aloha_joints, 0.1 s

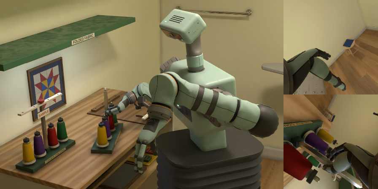R joints -28 12 42 136 101 -65 -107, 309 -427 153, 86 -40 -33, 41 91 -3, 22, tips 13 22 105, 18 56 105, 3 57 105. L joints -9 103 42 103 114 -114 97, 409 522 394, 0 0 -100, -71 -71 0, 81, tips 13 10 103, 18 -89 104, 3 -90 105. Torso joints 245. Base. Camera 705 1481 948, -27 -90 -34, -95 30 -3
[-0.157, 1.796, 0.726, 1.806, 1.988, -1.991, 1.684, 1.00, 0.013, 0.010, 0.103, 0.018, -0.089, 0.104, 0.003, -0.090, 0.105, -0.485, 0.216, 0.735, 2.375, 1.770, -1.139, -1.867, 0.27, 0.013, 0.022, 0.105, 0.018, 0.056, 0.105, 0.003, 0.057, 0.105, 0.245, 0.000, 0.000, 0.000]

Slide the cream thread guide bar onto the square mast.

[-0.157, 1.796, 0.727, 1.806, 1.988, -1.992, 1.684, 1.00, 0.013, 0.010, 0.103, 0.018, -0.089, 0.104, 0.003, -0.090, 0.105, -0.498, 0.211, 0.739, 2.384, 1.779, -1.138, -1.872, 0.31, 0.013, 0.020, 0.105, 0.018, 0.057, 0.105, 0.003, 0.058, 0.105, 0.245, 0.000, 0.000, 0.000]
